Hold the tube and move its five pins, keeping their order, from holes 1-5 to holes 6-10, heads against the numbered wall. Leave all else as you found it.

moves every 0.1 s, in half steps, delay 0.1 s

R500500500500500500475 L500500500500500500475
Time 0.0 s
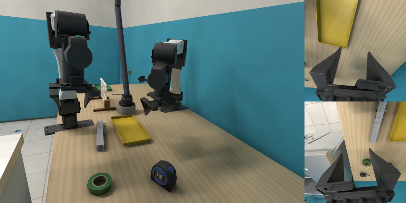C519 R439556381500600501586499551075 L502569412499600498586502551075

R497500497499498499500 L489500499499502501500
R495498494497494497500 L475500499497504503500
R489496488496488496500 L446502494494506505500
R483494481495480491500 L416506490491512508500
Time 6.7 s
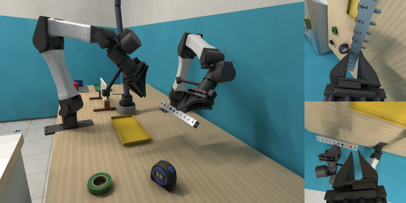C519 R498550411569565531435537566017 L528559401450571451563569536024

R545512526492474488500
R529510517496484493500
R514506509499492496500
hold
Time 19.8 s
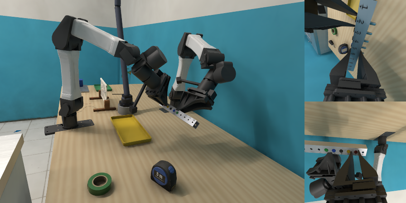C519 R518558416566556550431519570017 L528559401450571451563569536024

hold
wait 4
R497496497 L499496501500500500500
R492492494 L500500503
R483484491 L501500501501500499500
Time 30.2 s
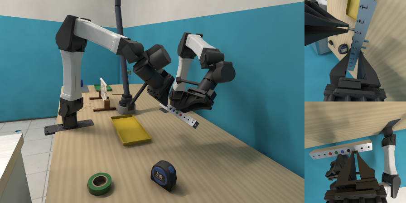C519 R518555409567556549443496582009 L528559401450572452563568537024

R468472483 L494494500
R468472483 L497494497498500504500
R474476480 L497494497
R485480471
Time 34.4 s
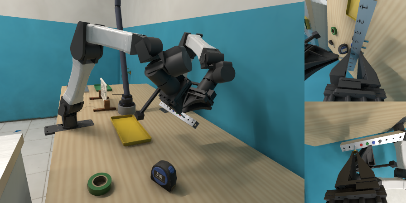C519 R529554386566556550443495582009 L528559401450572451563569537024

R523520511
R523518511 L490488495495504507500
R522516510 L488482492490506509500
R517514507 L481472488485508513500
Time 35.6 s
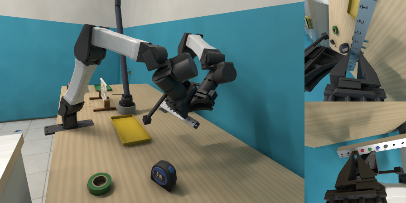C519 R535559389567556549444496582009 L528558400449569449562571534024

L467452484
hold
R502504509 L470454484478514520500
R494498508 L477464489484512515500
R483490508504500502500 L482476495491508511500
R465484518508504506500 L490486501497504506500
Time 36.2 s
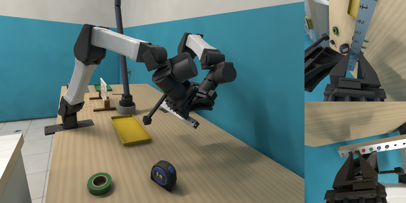C519 R534558389567556548444497582016 L527558400448569450562571534024

R452478530514508509500 L497498506503498500500
R447478545518510511500 L500500506504498499500
R449482554518512511500
R460494560516514512500
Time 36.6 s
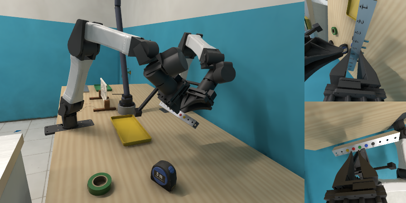C519 R526555395567556549448487585017 L528559401450572452562569537024

R474504561515514511500
R490512549511510506500
R503514533506506503500
R505510517
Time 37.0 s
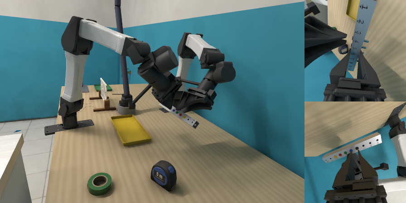C519 R522556405567556549456477587017 L528559401450571452562569537024

R503504506501500501500
hold
hold
hold
R501502501
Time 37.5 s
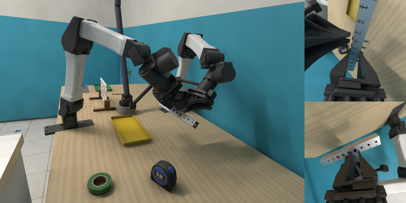C519 R522557406567556549456476587017 L528559401450571452562569537024

R504504504501500501500
R507506505
R507508505
hold
hold
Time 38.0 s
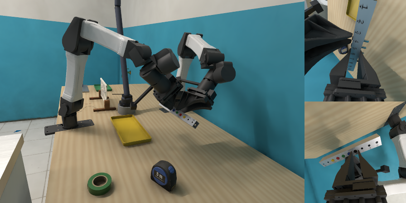C519 R523558407566556550456475586017 L528559401450571452562569537024

R503502500
R503502500499500501491
hold
hold
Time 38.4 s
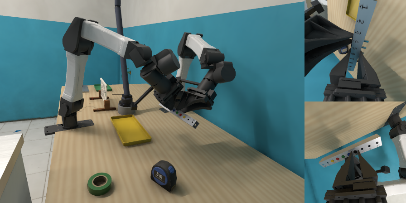C519 R523558407566556550456475586009 L528559401450572452563569537024

R501500499500500500500
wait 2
R497498497 L499498501500500500500
R492492494 L500502503500500497500
R483486491 L503502503
R477480486
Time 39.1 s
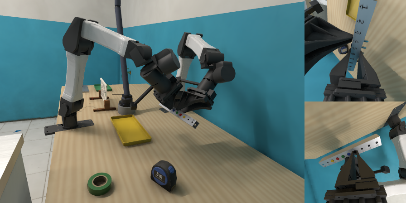C519 R523557406566556550456475586009 L528559401450572452563569537024

R472476484 L500500500500500500500
R470474484 L499498499499500501500
R468472483 L496496498
R470472481 L494494497497502503500
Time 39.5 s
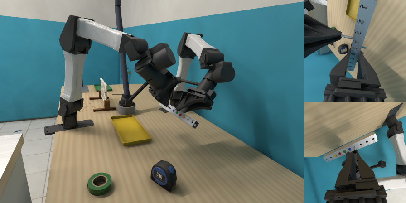C519 R518553403566556549457475587009 L528559401450572452563569537024

R476472479
R485476471
R504482453
R523492436
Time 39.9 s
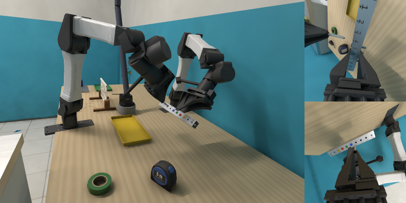C519 R514548398566556549457475587009 L528559401450571451563569537024

R542502424
R552508426
R550512436
R544512450
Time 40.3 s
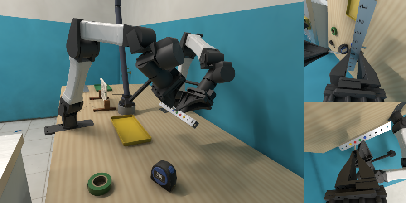C519 R522549385566556549456475587009 L528559401450571451563569537024

R531510469
R522508486
R516506497
R511508501
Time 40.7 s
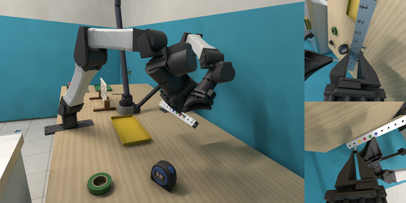C519 R528550380566556549456475587009 L528559401450571451563569537024

hold
hold
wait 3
R504506502
R506508503
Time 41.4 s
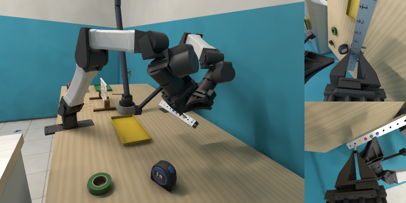C519 R529551380566556550456475586009 L528559401450571451563569537024

R508510503
R508510503
R506506503
hold
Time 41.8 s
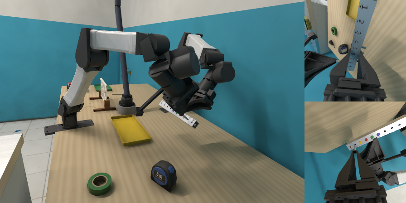C519 R530552381566556550456475586009 L528559401450571451563569537024

hold
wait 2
R503502500
hold
R506504503
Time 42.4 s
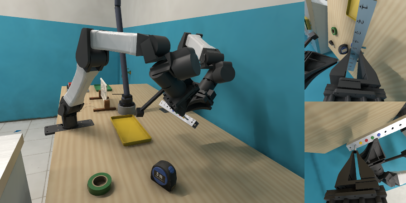C519 R530553381566556550456475586009 L528559401450571451563569537024

R508508506
hold
hold
hold
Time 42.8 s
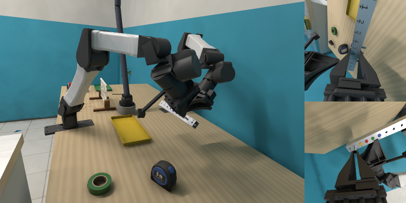C519 R531554382566556550456475586009 L528559401450572451563569537024

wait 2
R508504503497500503500
R515508508496498504500
R522514510
R523518511
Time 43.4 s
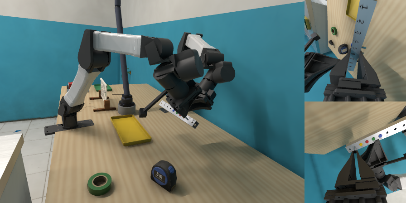C519 R533555383565558550456475586009 L528559401450572451563569537024

R523520511 L492488494494502505500
R521518511 L488482489490506509500
R518514508 L482472484482510513500
R514510506 L477462480477514516500
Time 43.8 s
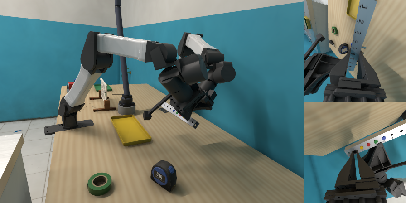C519 R536558385564559549456475586009 L528559401449571451562570536024

R511508506 L474458477475516517500
L473456479475516517500
L473456482475516517500
hold
hold
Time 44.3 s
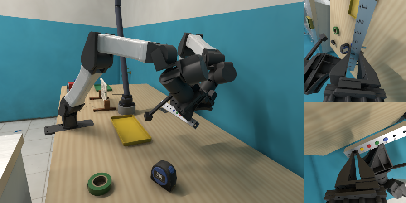C519 R537559385565559548457476587009 L527558400447568449561572534024

R507506507501498499508
hold
hold
hold
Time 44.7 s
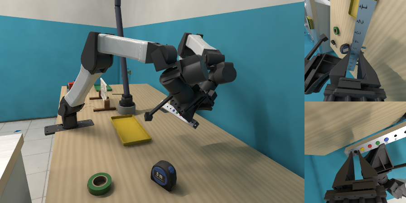C519 R537559385565559548457476587017 L527558400447568450561572534024

R501500507 L475460485478514512500
R494492505 L482472492485510508500
R480486510507502502500 L489484497493506504500
R462480524515510508500 L499498501500500500500
R450478537522516512500 L503504506504498496500
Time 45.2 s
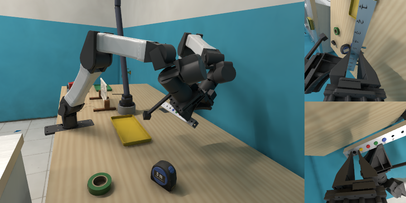C519 R535557385565558549458474587017 L527558400447569450561571534024

R444482551526520514500
R450492558528522516500
R464502562525522515500 L497494497
R482510554521518514500
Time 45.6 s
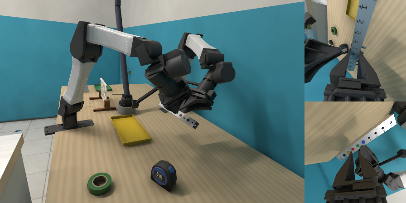C519 R525555395566557550473456586017 L528559401450572451563569537024

R495514539512512508500
R503512524
R505506512503502500500
R503502503
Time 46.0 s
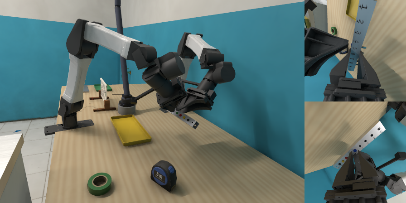C519 R524557402566556550481449584017 L528559401450572451563569537024

hold
hold
R504506502
R508510503
R511512503500500503500
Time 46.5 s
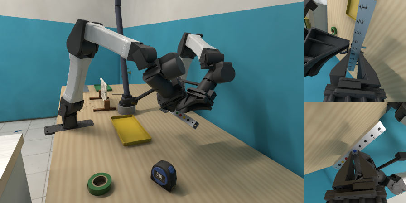C519 R525558402566556550481448583017 L528559401450572451563569537024

R511510506
R507506505500500500500
hold
hold
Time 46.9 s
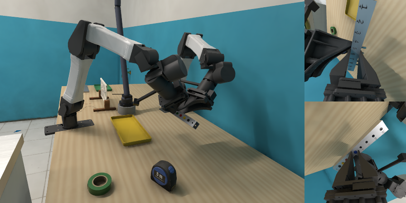C519 R526559403566556550481448583017 L528560401451572452563568537024

R503502503500500500491
hold
hold
hold
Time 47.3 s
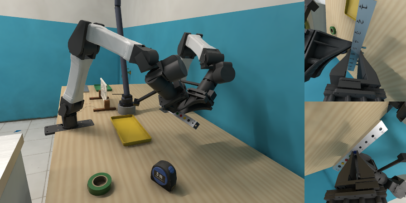C519 R526559403566556550481448583009 L528560401451573452564568537024

hold
R503502500500500500497
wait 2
R497496497 L494494500498500504500
R492492494 L496496501500500503500
R483486491
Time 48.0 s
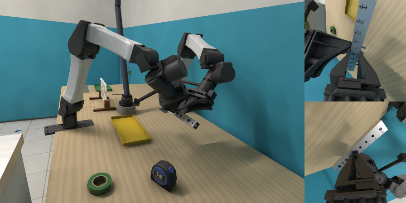C519 R526559403566556550481448583009 L528560401451573451563568537024

R478480488 L497496500
R472474484 L497494500
R468472483 L497494497498502504500
R467470481 L496492496
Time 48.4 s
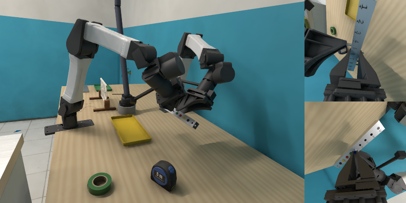C519 R523556400566556550481448584009 L528560402451572452563568537024

R467472481 L493492495
R473474479 L497492497497500503500
R483480472
R505484455 L496496498
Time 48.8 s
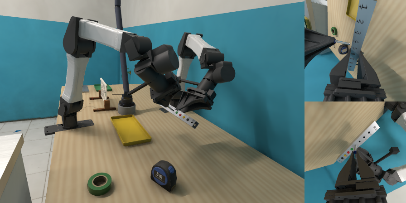C519 R517551396566556550481448584009 L528559401450572452563569537024

R524490438
R542496427
R552504426
R549508437
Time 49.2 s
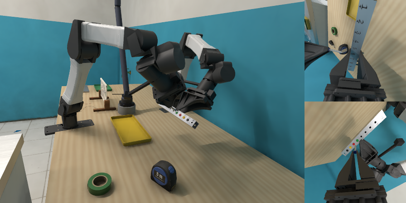C519 R521549386566556550481449584009 L528559401450571451562569537024

R541510453
R530510473
R522510488
R513508496
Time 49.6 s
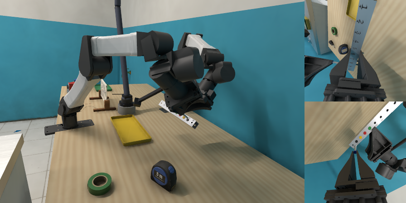C519 R529551376566556549481449584009 L528559401450571451562569537024

R510508502
hold
hold
hold
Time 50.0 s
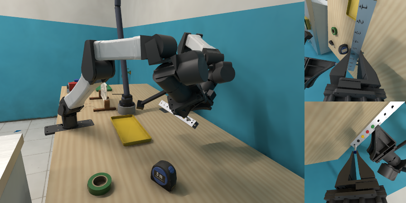C519 R531552376566556550481448584009 L528559401450571451562569537024

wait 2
R504504496
R506506495
R506506497
R506506500
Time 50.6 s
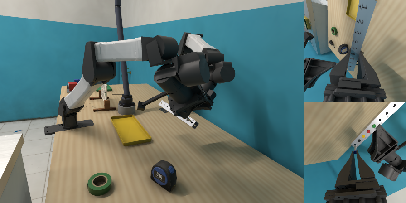C519 R532553375566556550481448584009 L528559401450571451562569537024

hold
hold
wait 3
R499500501
R497498500
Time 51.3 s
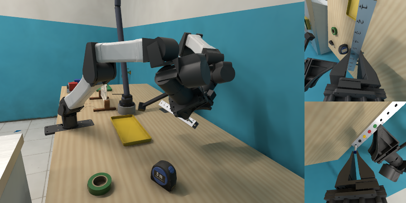C519 R532553376566556550481448583009 L528559401450571451562569537024

R499500501
R503500506
R503502503
hold
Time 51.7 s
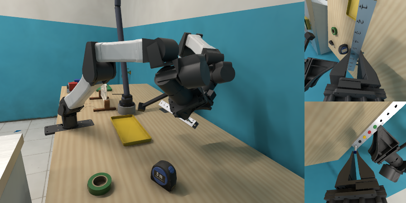C519 R532553376566556550481448583009 L528559401450571451562569537024

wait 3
R503498500
R504500502
R507502505
R508506506
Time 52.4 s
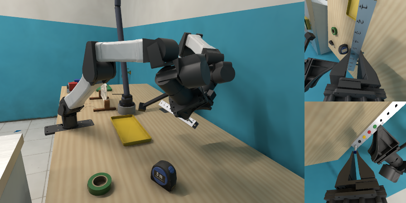C519 R533553376566556550481448583009 L528559401450571451562569537024

hold
R504502502
hold
R500500500
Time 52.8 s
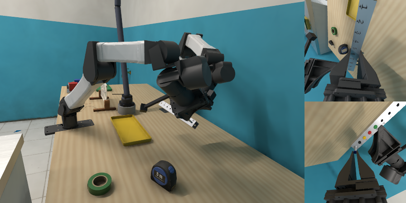C519 R534554377566556550481448583009 L528559401450572451562569537024

hold
hold
R507504502
R512510505
R519516510
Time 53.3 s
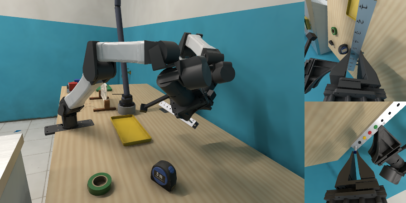C519 R534555377566556550481448583009 L528559401450572451562569537024

R523518511 L496494498497502503500
R522518510 L493488495494504505500
R521516508 L489482491488506508500
R518514508 L482470484481512512500
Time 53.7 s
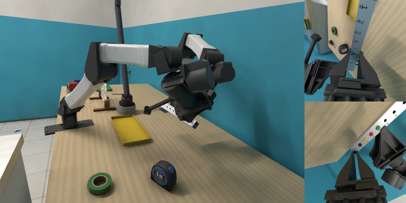C519 R537557379566556550482448583009 L528559401450571451563569537024

R517512507 L476458476474516516500
R514510506 L472452474469520517500
L469448474465522518500
R510508505 L471450477
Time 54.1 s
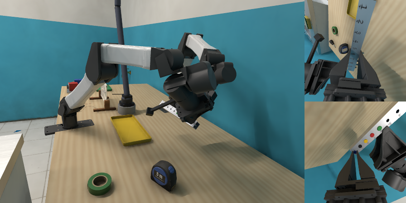C519 R539559380566557549482448584009 L528559400448570450562570535024

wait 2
L470450479468522515500
L469446477465524518500
L469444477
L467444478464524517500
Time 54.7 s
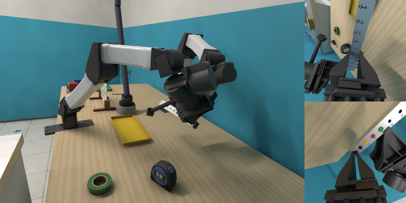C519 R539559380566557549482448584009 L527558399447568449561572532024

hold
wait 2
R508506506501498499508
hold
hold
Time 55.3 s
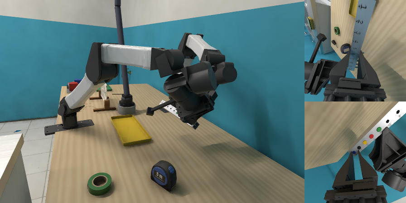C519 R539559381566556550482447583017 L527558399447568449561572532025

hold
R503502497 L472452484471520515500
R492494491 L481466493481514509500
R468482483496500501500 L489482499493508504500
R439468471494506508500 L498500507504500499500
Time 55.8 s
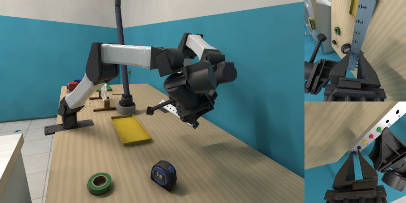C519 R538558380566556550482447583017 L527557399446567449561573531024

R417456470492508512500 L495508510510496496500
R404458468492512512500 L477506507507498493500
R397466472491512514500 L447502504505504493500
R392472476491512514500 L416504503503508489500
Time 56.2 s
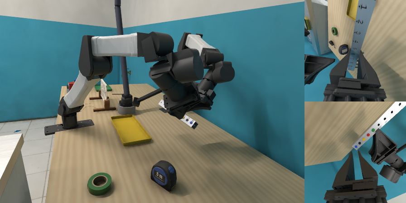C519 R525551374564562544489450586017 L526559401450572452563568537024

R391482480492512515500 L395506500505510488500
R392490487492512515500 L385506501504510486500
R411498494494510511500 L384510502504512486500
R436500498495506507500 L384512505505512485500
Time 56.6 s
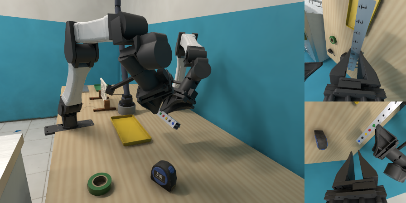C519 R505548371561570536501454589017 L509561401454578458571561536024

R462500499497504506500 L382514504507510483500
R482500500 L384518505508510485500
L384522505506510486500
L384526505506510486500
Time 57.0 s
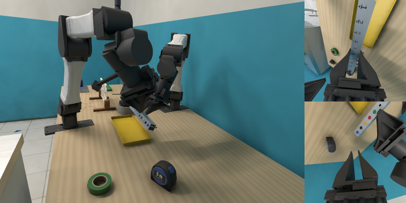C519 R496548370560573532505456590017 L488564402461585464579551533024

L385528504507510483500
L388532504507510483500
L389538503507510483500
L391544501508510485500
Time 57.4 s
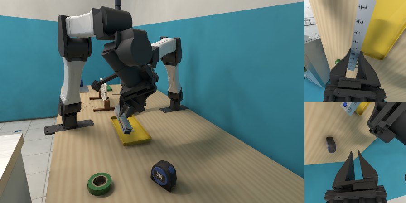C519 R496548370560573532505456590017 L467570403468590471586540530024

L402554502506510486500
L420566504505506490500
L443564506
L467550503
